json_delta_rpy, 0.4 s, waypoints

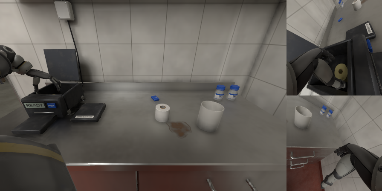R 603 -100 166, -7 0 -100, 100 0 -7, 81, tips 13 -10 103, 18 89 104, 3 90 105, -11 90 102, -24 88 86. L 353 774 100, 0 0 -100, -99 17 0, 68, tips 13 1 104, 17 -79 105, 3 -80 105, -10 -80 102, -23 -80 90. Camera 303 65 343, 63 63 -45, 71 -71 0

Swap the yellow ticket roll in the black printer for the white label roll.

{"right": {"position": {"x": 0.2, "y": -0.2, "z": -0.2}}, "left": {"position": {"x": -0.1, "y": 0.0, "z": -43.2}, "rotation": {"roll": 0.1, "pitch": -0.2, "yaw": -0.2}, "thumb": {"thumb_x": 0.1, "thumb_y": -0.1, "thumb_z": 0.0}, "index": {"index_x": 0.0, "index_y": -0.2, "index_z": 0.0}, "middle": {"middle_x": 0.0, "middle_y": -0.2, "middle_z": 0.0}, "ring": {"ring_x": 0.0, "ring_y": -0.2, "ring_z": 0.0}, "little": {"little_x": 0.0, "little_y": 0.0, "little_z": 0.1}}}
